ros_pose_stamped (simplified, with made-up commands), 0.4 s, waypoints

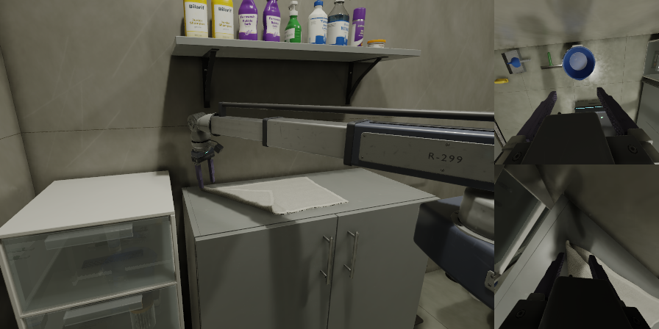R 408 -915 842, -10 -11 -99, -84 -53 15, 48. L 793 169 840, 0 0 -100, 0 -100 0, 80. Camera 561 53 1182, -30 -92 -27, -95 31 0
right_pose: {position: {x: 0.4079, y: -0.9146, z: 0.8423}, orientation: {x: 0.874, y: -0.480, z: -0.016, w: 0.075}}
right_gripper: {position: 0.0481}
left_pose: {position: {x: 0.7928, y: 0.1694, z: 0.8404}, orientation: {x: -1.000, y: 0.000, z: 0.001, w: 0.001}}
left_gripper: {position: 0.0800}

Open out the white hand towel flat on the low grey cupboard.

right_pose: {position: {x: 0.3541, y: -0.8888, z: 0.8475}, orientation: {x: 0.746, y: -0.653, z: -0.001, w: 0.131}}
right_gripper: {position: 0.0598}
left_pose: {position: {x: 0.7928, y: 0.1694, z: 0.8406}, orientation: {x: -1.000, y: 0.000, z: 0.000, w: 0.000}}
